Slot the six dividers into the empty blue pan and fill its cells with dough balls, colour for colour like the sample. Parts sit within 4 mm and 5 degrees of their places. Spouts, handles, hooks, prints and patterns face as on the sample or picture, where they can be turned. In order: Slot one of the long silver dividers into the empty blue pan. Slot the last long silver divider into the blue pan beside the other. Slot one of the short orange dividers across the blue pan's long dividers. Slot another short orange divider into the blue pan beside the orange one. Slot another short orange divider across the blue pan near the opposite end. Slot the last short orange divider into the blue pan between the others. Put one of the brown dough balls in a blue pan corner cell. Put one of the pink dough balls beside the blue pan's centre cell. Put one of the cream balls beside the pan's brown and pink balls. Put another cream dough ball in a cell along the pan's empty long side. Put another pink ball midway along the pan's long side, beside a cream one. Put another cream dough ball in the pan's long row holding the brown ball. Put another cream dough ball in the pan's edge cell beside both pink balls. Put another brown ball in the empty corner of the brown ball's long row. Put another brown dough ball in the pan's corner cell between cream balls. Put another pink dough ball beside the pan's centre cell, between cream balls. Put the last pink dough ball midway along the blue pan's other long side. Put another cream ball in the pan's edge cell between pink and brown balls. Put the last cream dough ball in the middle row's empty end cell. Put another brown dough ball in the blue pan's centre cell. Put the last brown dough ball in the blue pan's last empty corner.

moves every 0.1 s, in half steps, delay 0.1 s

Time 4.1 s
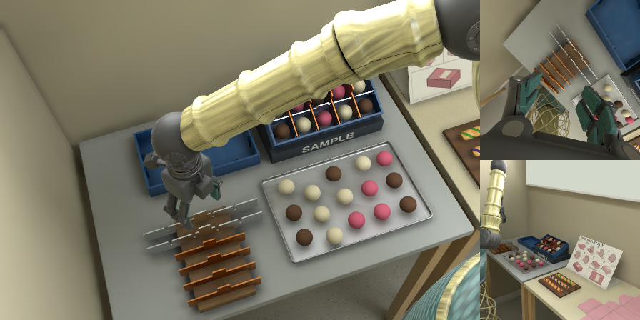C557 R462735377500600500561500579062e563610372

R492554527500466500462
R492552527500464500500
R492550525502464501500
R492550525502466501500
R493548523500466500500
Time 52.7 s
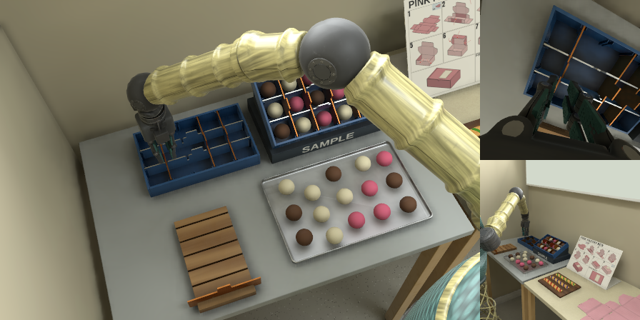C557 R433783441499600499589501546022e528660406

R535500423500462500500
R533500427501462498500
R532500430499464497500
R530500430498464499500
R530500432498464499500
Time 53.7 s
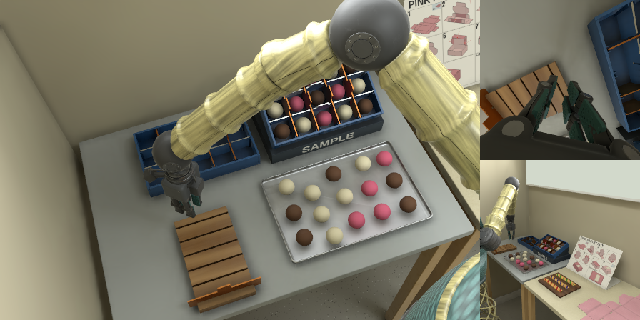C557 R452782399499600499534501594022e538640397

R530500432500464500500
R530500430500464500500
R533500429498466499500
R534500425498466499500e507486490
R535500423500464500500e505486485
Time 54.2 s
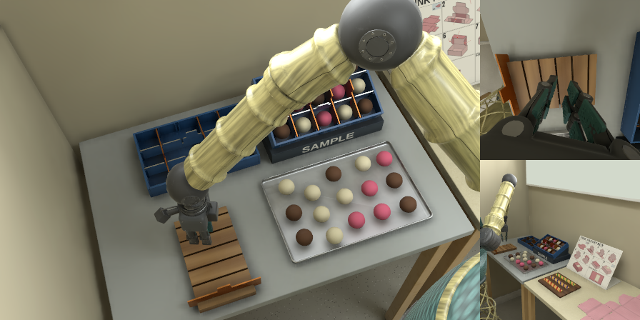C557 R460782381499600499504501600022e540635392

R536500417500462500500
R536502417500468500500
R535506423501474498500
R527510441499482497500
R516516463498492499500
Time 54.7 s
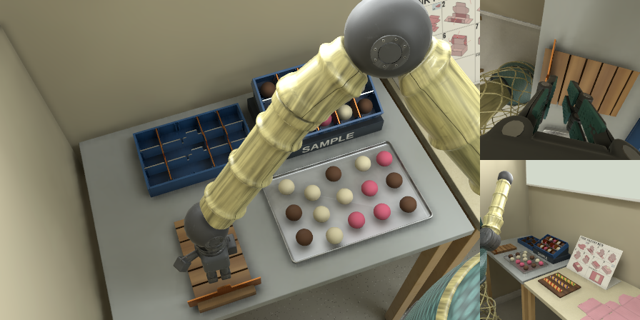C557 R470783358500600500470500596022e540631383

R507514485
hold
R501502498
hold
R500500500
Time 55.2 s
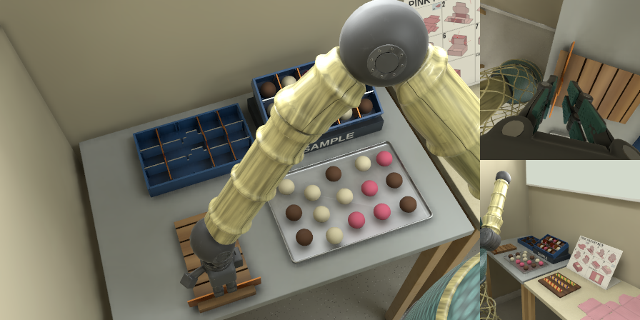C557 R472786354500600499469500595022e539631381

R500506500
R500518500
R500530500
R498538499
R498538499
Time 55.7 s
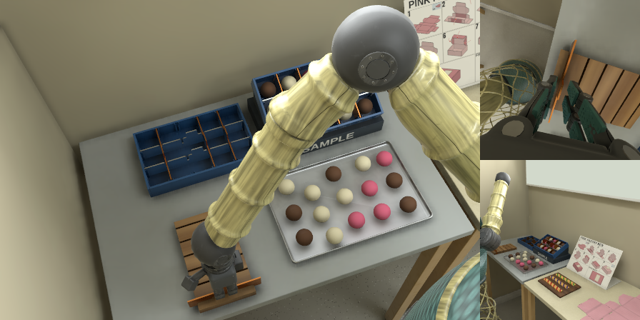C557 R472791354500600499469501595022e536633381

R500532500
R502520501
hold
R500500500
R500500500500502500478
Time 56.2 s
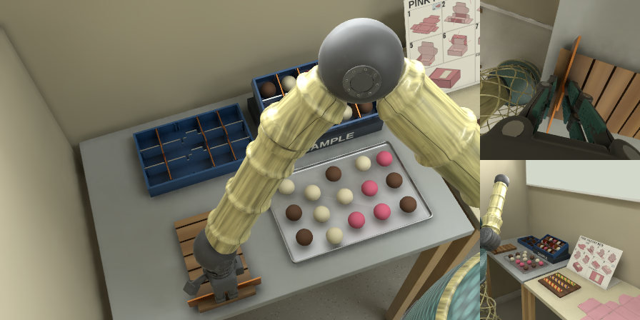C557 R472796354500600499469501595022e532637379

hold
hold
R500500500
R500498500
R500488500e508496513
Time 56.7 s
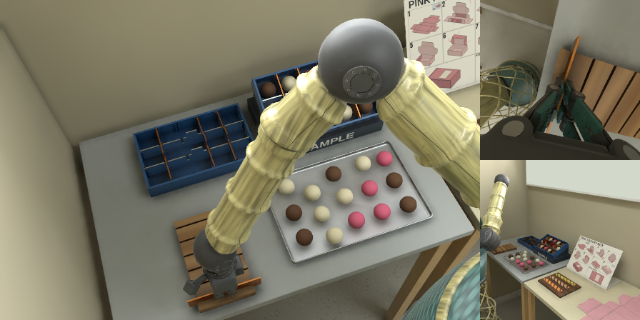C557 R472797354500600499470501595002e532637379

R500474500e519488514
R500452500500506500500e529474507
R499434502500514500500e541462504
R495422517500522500500e548456507
R491422537500528500500
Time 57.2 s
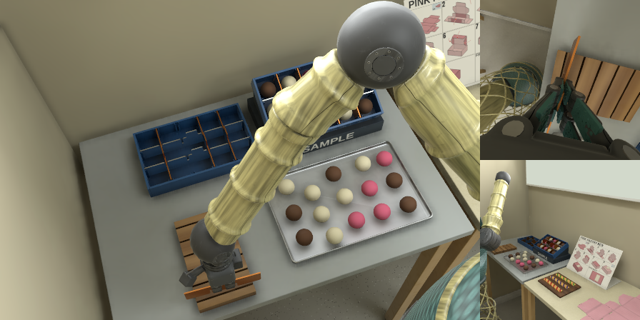C557 R471782356499600500479500598002e541629381

R482444564500534500500
R476472583499536502500
R473490588499536502500
R473496588502538501500
R476500583502538501500
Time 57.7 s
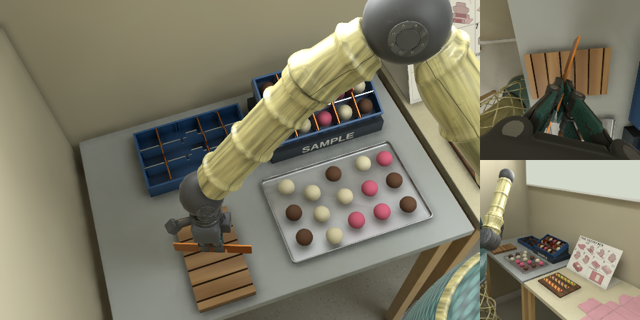C557 R465774377498600499514501599002e546627388

R477500581502536501500e497512518
R477500581502536501500e495512517
R477500581503538503500e494512513
R477498579503538503500e492514512
R479498579502538501500e490516512
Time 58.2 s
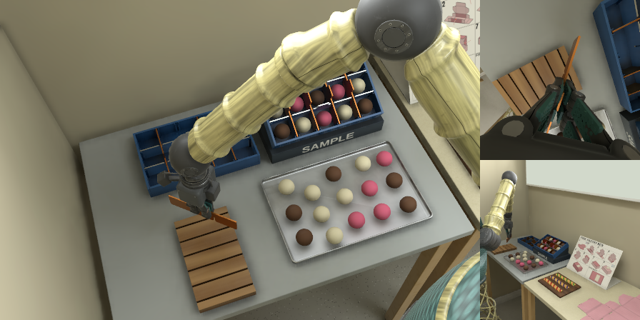C557 R459774398497600501545500589002e545630392

R477498579502536501500
R477500581501536503500
R477500581501536503500
R476498583502536501500
R475498586502538501500
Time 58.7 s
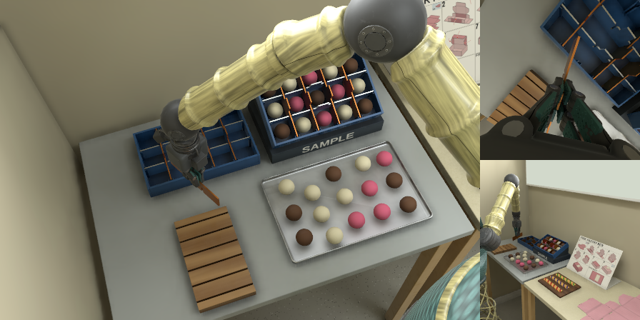C557 R452774423498600502576500566002e541637397

R474500590501538503500
R473500594501536503500
R472500596502536501500
R474506590502530501500e480546529
R478514577504522501500e484546531
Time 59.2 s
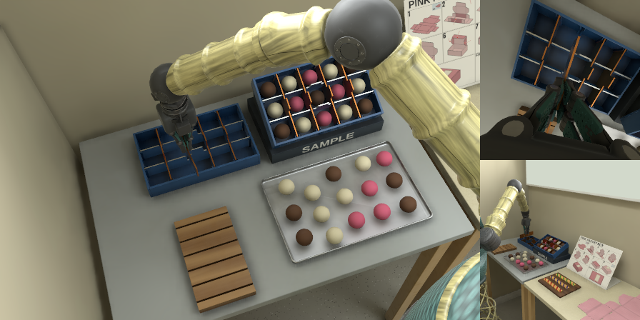C557 R444775449498600503593500536002e536649405

R487520548504512501500e487534521
R496522520e491520510
R499512504e495508503
R499502497e498502499
Re501500498
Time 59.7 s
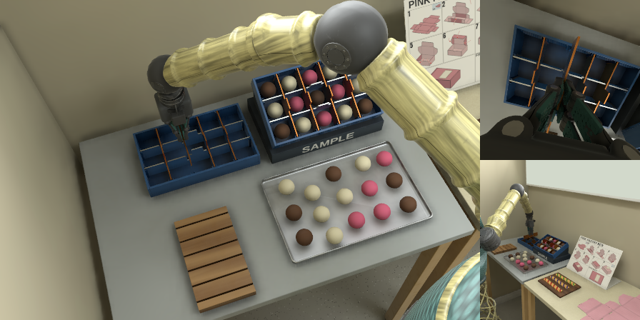C557 R443779456498600505595500531002e534654408

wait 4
R501498498
hold
hold
hold
R500522500499500502500
